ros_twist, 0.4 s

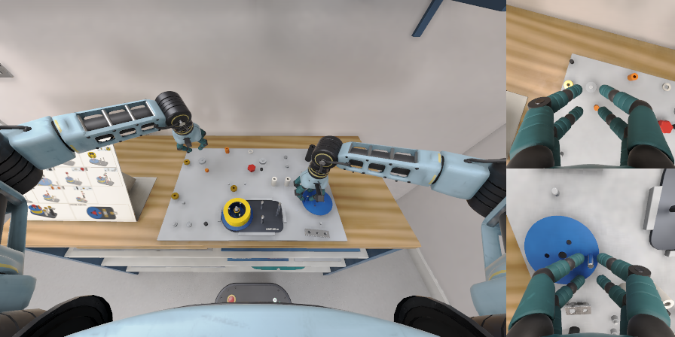R 443 -195 39, 1 1 -100, 5 100 1, 16, tips 19 -16 131, 19 16 131, -19 17 131, -19 -16 131. L 595 223 143, 41 11 -91, 26 -97 0, 22, tips 19 19 131, 19 -19 131, -19 -19 131, -19 19 131. Base. Head 0 52. Camera 130 0 584, 62 0 -78, 0 -100 0

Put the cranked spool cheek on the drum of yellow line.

right_twist: {linear: {x: 0.000, y: 0.000, z: -0.004}, angular: {x: 0.00, y: 0.00, z: 0.00}}
right_gripper: {position: 0.017}
right_thumb: {thumb_x: 0.000, thumb_y: 0.000, thumb_z: 0.000}
right_index: {index_x: 0.000, index_y: 0.000, index_z: 0.000}
right_middle: {middle_x: 0.000, middle_y: 0.000, middle_z: 0.000}
right_ring: {ring_x: 0.000, ring_y: 0.000, ring_z: 0.000}
left_twist: {linear: {x: 0.000, y: 0.000, z: 0.000}, angular: {x: 0.00, y: 0.00, z: 0.00}}
left_gripper: {position: 0.022}
left_thumb: {thumb_x: 0.000, thumb_y: 0.000, thumb_z: 0.000}
left_index: {index_x: 0.000, index_y: 0.000, index_z: 0.000}
left_middle: {middle_x: 0.000, middle_y: 0.000, middle_z: 0.000}
left_ring: {ring_x: 0.000, ring_y: 0.000, ring_z: 0.000}
cmd_vel: {linear: {x: 0.000, y: 0.000}, angular: {z: 0.000}}
head: {pan: 0.00, tilt: 0.00}
